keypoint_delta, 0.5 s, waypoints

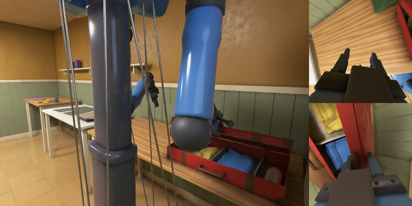R 332 264 802, 52 63 58, 42 -78 47, 42. L 6 188 1190, 23 84 50, 32 42 -85, 60. Base. Camera 1308, 0 16 99, 100 0 0

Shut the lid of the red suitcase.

R488529487496505495501499500 L501500500498500499499500499 B500501500
